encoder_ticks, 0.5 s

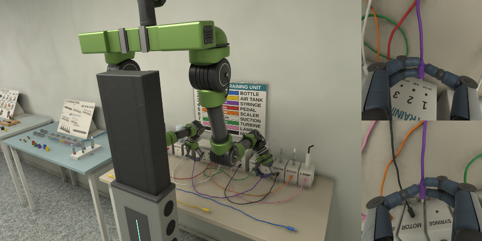R joints 3 8 79 -40 -92 -83, 502 -313 64, 0 0 -100, 16 99 0, 7, tips 0 -12 128, 12 11 131, -12 13 130. L joints -16 9 79 -26 -99 -68, 505 125 64, 4 -21 -98, -14 97 -21, 7, tips 0 13 129, 12 -11 130, -12 -12 130. Torso joints 828. Base. Camera -736 -651 866, 77 54 -33, 55 -83 -8
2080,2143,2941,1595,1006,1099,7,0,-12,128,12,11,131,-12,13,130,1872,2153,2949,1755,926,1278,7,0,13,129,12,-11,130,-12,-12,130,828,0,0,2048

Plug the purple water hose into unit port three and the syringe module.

2056,2213,2815,1589,1128,1039,0,0,-6,126,12,5,128,-12,8,128,1844,2256,2775,1765,1054,1202,0,0,7,126,12,-7,128,-12,-8,128,828,0,0,2048
